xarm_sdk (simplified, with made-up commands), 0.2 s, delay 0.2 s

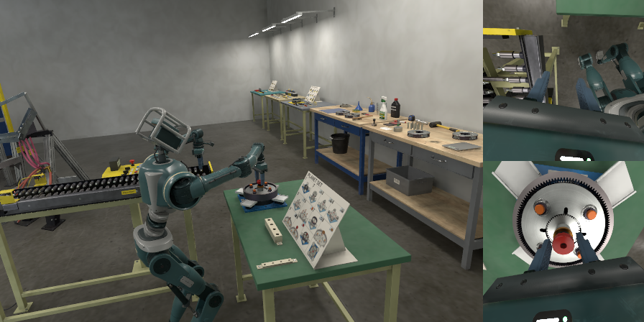R 577 -31 128, -1 1 -100, -1 100 1, 47. L 342 297 202, 0 -1 -100, -50 -86 1, 50. Base. Camera -357 -1586 819, 45 85 -29, 87 -49 -8
right.set_servo_cartesian([577.2, -30.6, 128.1, 179.2, -0.3, -179.4])
right.set_gripper_position(361)
left.set_servo_cartesian([342.4, 296.9, 201.6, 179.7, -0.4, -30.3])
left.set_gripper_position(388)
base.move(0.0, 0.0, 0.0)

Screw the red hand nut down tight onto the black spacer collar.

right.set_servo_cartesian([577.2, -30.6, 128.1, 179.2, -0.3, -179.7])
right.set_gripper_position(11)
left.set_servo_cartesian([342.2, 296.6, 201.7, 179.7, -0.4, -30.3])
base.move(0.2, 0.0, 0.0)
